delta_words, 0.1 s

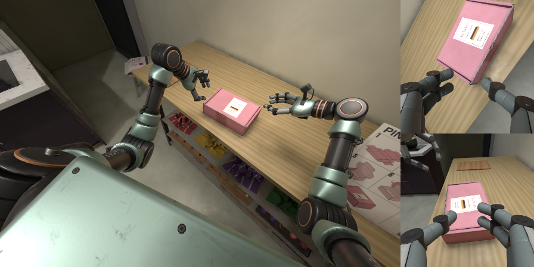R 282 433 444, -67 42 61, 67 0 74, 30, tips 0 -24 146, 12 23 147, -12 23 147. L 17 435 518, 51 81 30, -16 43 -89, 40, tips 0 29 145, 12 -28 147, -12 -28 147. Base. Camera 626, 0 83 56, 100 0 0

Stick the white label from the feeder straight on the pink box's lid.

done
